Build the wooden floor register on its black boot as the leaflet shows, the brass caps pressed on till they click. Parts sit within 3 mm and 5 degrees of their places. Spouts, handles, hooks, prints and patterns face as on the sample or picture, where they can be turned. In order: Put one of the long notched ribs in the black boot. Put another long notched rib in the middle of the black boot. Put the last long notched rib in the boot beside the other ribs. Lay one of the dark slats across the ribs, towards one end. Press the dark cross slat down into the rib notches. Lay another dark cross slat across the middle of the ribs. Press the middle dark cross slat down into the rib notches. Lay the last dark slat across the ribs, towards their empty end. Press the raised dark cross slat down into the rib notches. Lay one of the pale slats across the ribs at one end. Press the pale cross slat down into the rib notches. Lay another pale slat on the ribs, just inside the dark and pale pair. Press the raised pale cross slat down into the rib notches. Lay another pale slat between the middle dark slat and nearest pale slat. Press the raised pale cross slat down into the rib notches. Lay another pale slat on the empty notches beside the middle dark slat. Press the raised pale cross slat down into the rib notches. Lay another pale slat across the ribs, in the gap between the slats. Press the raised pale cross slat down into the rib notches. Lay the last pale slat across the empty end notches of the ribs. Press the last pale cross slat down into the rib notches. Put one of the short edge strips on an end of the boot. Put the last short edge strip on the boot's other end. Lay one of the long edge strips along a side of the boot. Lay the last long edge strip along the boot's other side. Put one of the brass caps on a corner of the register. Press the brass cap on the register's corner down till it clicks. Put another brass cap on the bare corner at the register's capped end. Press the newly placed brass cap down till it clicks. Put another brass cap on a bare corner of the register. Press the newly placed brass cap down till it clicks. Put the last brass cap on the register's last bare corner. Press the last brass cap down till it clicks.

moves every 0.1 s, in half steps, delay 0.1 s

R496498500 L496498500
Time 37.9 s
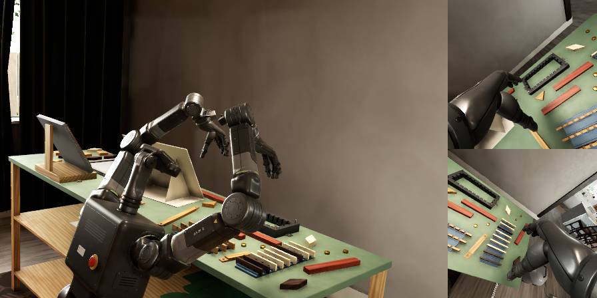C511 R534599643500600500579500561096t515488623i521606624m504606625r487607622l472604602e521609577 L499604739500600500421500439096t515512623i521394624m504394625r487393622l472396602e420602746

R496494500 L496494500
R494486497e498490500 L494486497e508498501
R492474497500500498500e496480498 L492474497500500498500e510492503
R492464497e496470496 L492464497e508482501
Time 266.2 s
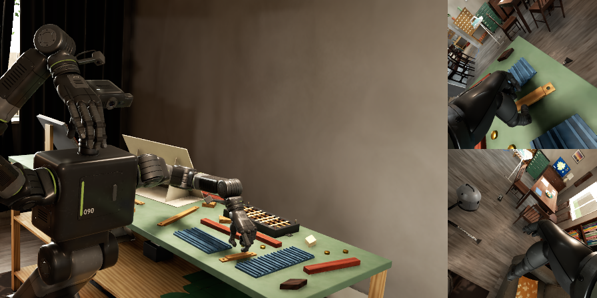C511 R429555520500600500573500432096t515488623i521606624m504606625r487607622l472604602e363566526 L526675668500600500444500583021t517478606i517429608m506457574r490460566l479461560e469633751

L502528500e496506500
L500524498e496508500
L500512498
hold
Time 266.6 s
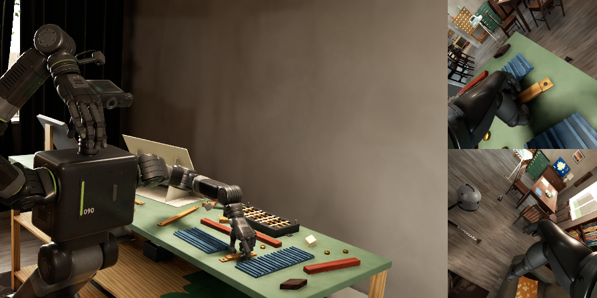C511 R429555520500600500573500432096t515488623i521606624m504606625r487607622l472604602e363566526 L527681668500600500444500583021t517478606i517429608m506457574r490460566l479461560e468633751

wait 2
Lt500498500i500503500
Lt500495500i500505500
Li500505500
Lt501496500i501505500
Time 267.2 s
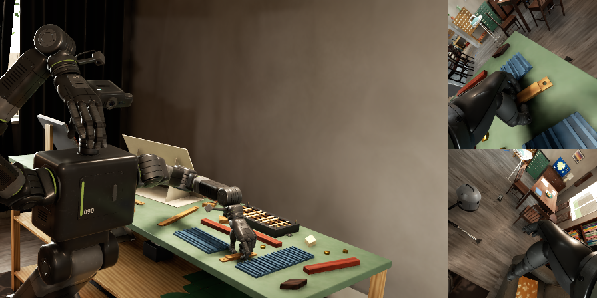C511 R429555520500600500573500432096t515488623i521606624m504606625r487607622l472604602e363566526 L527681668500600500444500583016t517475606i517432608m506457574r490460566l479461560e468633751

Li501505500
Lt501498500i501505500
Lt500499500i500501500
Lt500499499i500502498r500500499l500500499
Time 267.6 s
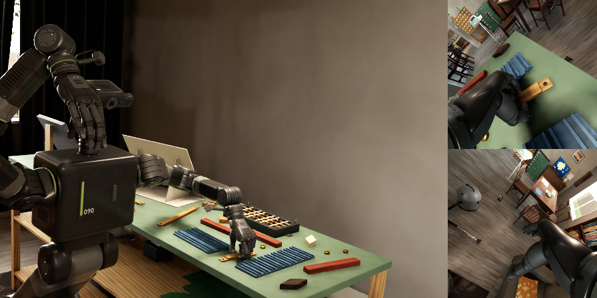C511 R429555520500600500573500432096t515488623i521606624m504606625r487607622l472604602e363566526 L527681668500600500444500583011t518473606i518437608m506457574r490460566l479461560e468633751

Lt500496498i501505497m500500497r500500497l500500497
Lt500494497i501507496
Lt500495498i501507497m500500497r500500497l501500497
Lt500493498i501509497m500500497r500500497l501499497
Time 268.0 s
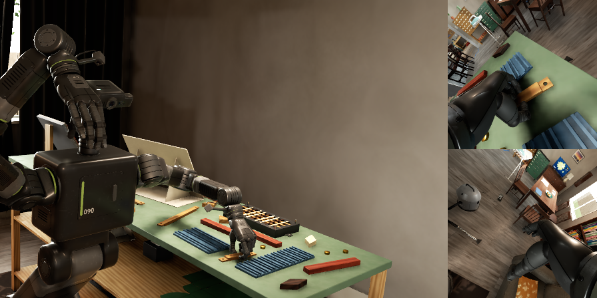C511 R429555520500600500573500432096t515488623i521606624m504606625r487607622l472604602e363566526 L527681668500600500444500583010t518471606i518436607m506457571r490460563l479461557e468633751

Lt500494498m500500497r500500497
Lm500500497r500500497l500500498
Lm500500497r500500497l500500498
hold
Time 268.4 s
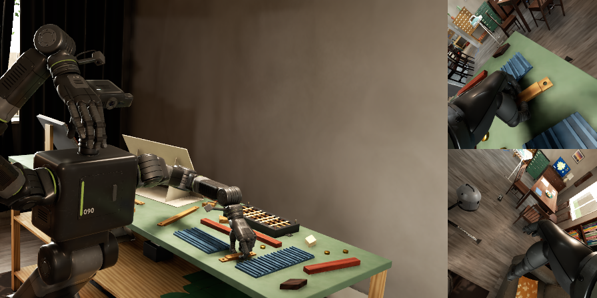C511 R429555520500600500573500432096t515488623i521606624m504606625r487607622l472604602e363566526 L527681668500600500444500583010t518471607i518437608m506456568r490460560l479460554e468633751

Lm500500497r500499497l500499498
L500502498
hold
Lm500499498r499499499l500499499
L502502500
hold
Lt500494497m500499499r500498499
L500496498
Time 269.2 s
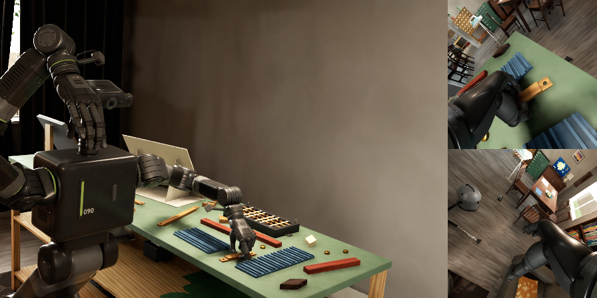C511 R429555520500600500573500432096t515488623i521606624m504606625r487607622l472604602e363566526 L527681668500600500444500583010t518471607i518437608m506455563r490459557l478459551e468633751

L500484500
L500468498
L500456498
L498444498e506498499
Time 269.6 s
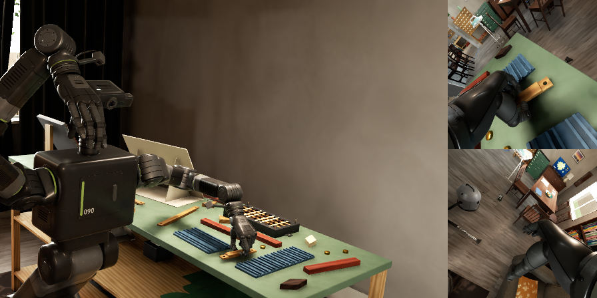C511 R429555520500600500573500432096t515488623i521606624m504606625r487607622l472604602e363566526 L527676668500600500444500583011t518471607i518437608m506455563r490457556l478459551e469632751

L500428500e508502497
L511420513e511502495
L528422535500498500500
L547444562
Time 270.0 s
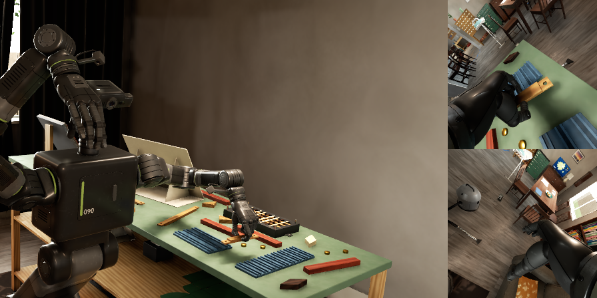C511 R429555520500600500573500432096t515488623i521606624m504606625r487607622l472604602e363566526 L529661672500600500444500583011t518471607i518436608m506455563r490457556l478459551e470632751

L559472579500496500500e494502501
L566492590500494500500e494508499
L570498594500494500500e500504498
L568498592502494500500e508498497
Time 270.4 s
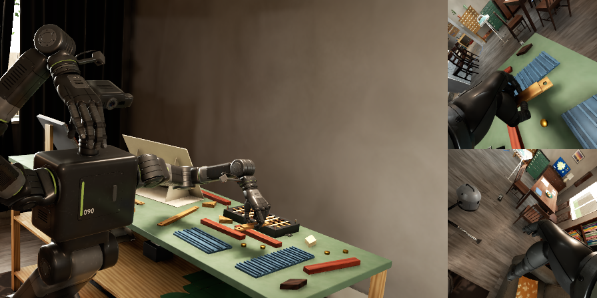C511 R429555520500600500573500432096t515488623i521606624m504606625r487607622l472604602e363566526 L542657689500600499441500581011t518471607i518436608m506455563r490457556l478459551e469633751

L568498590502494500500e515496496
L568500590502494500500e521492494
L568498592500494500500e527486493
L566498590502494498500e531482491
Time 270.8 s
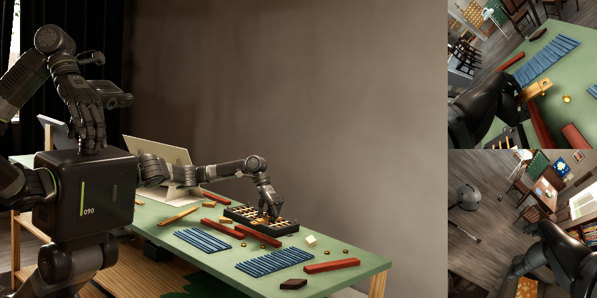C511 R429555520500600500573500432096t515488623i521606624m504606625r487607622l472604602e363567526 L554658706499600499438500579011t518471607i518436608m506455563r490457556l478459551e472632750

L566498590502494498500e538480488
L566498590502494498500
L566500590502494500500
L558510577502494500500
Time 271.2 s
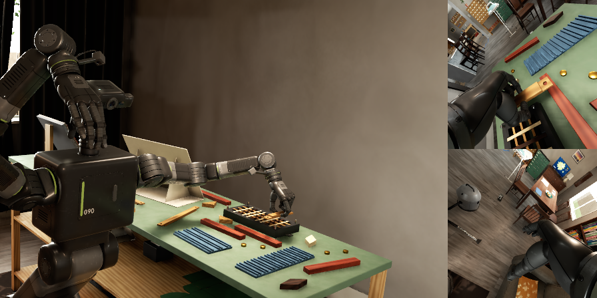C511 R429555520500600500573500432096t515488623i521606624m504606625r487607622l472604602e363567526 L568658725500600499435500576011t518471607i518436608m506455563r490457556l478459551e479628748

L546528558
L528538535
L512532515502498498500
L502522504
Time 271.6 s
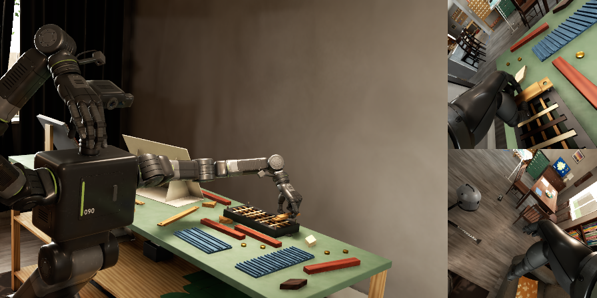C511 R429555520500600500573500432096t515488623i521606624m504606625r487607622l472604602e362567526 L576664736499600500433500575011t518471607i518436608m506455563r490457556l478459551e488622744

L498512498
L498506498
hold
hold
